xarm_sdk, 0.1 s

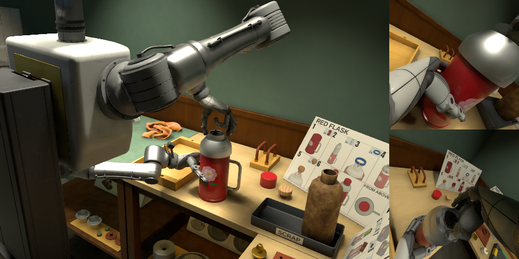R 550 -80 270, 0 0 -100, 67 -74 0, 67, tips 12 9 134, 26 92 135, 7 92 135, -11 43 71. L 549 -73 101, 19 -92 -34, -98 -20 0, 104, tips 9 11 132, 25 -111 134, 7 -111 136, -11 -109 132. Base. Camera -387 -760 752, 71 59 -38, 65 -76 3
right.set_servo_cartesian([549.9, -79.5, 270.3, 179.9, 0.3, 41.9])
right.set_gripper_position(547)
right.move_thumb(11.8, 9.3, 133.7)
right.move_index(25.9, 92.3, 135.5)
right.move_middle(7.0, 92.2, 135.0)
right.move_ring(-11.0, 43.0, 70.9)
left.set_servo_cartesian([549.1, -72.8, 101.2, -180.0, -70.0, -78.4])
left.set_gripper_position(850)
left.move_thumb(8.6, 11.5, 132.1)
left.move_index(25.0, -110.6, 134.3)
left.move_middle(6.9, -110.6, 135.7)
left.move_ring(-10.7, -109.3, 132.0)
base.move(0.0, 0.0, 0.0)

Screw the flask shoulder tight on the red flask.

right.set_servo_cartesian([550.4, -79.6, 269.0, 179.9, -0.3, 68.9])
right.set_gripper_position(549)
right.move_thumb(11.3, 9.0, 133.8)
right.move_index(25.8, 92.1, 135.5)
right.move_middle(7.0, 92.6, 135.0)
right.move_ring(-11.0, 43.2, 70.6)
left.set_servo_cartesian([549.2, -72.3, 101.1, -180.1, -70.0, -78.2])
left.set_gripper_position(746)
left.move_thumb(6.6, -29.5, 133.1)
left.move_index(23.2, -73.2, 136.3)
left.move_middle(5.2, -90.7, 135.1)
left.move_ring(-10.4, -101.4, 133.2)
